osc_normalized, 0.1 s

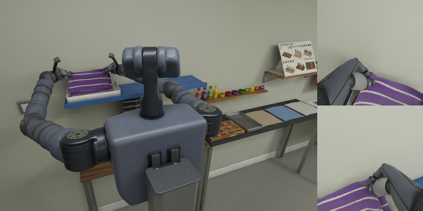R 826 51 1445, 56 70 -45, 83 -51 23, 0, tips 14 41 125, 16 53 126, 6 45 62, -10 43 56, -22 42 51. L 828 258 1446, 53 -72 -45, -85 -48 -23, 0, tips 15 -40 125, 16 -52 126, 7 -45 63, -10 -43 56, -22 -42 51. Base. Camera -455 174 1816, 83 -32 -45, -37 -93 -1

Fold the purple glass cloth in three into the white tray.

[-0.024, -0.001, -0.021, -0.021, 0.015, 0.000, 0.99, 0.000, 0.000, 0.000, 0.000, 0.000, 0.000, 0.000, 0.000, 0.000, 0.000, 0.000, 0.000, 0.000, 0.000, 0.000, -0.027, 0.004, -0.023, 0.016, 0.013, 0.001, 1.00, 0.000, 0.000, 0.000, 0.000, 0.000, 0.000, 0.000, 0.000, 0.000, 0.000, 0.000, 0.000, 0.000, 0.000, 0.000, 0.000, 0.000, 0.000]
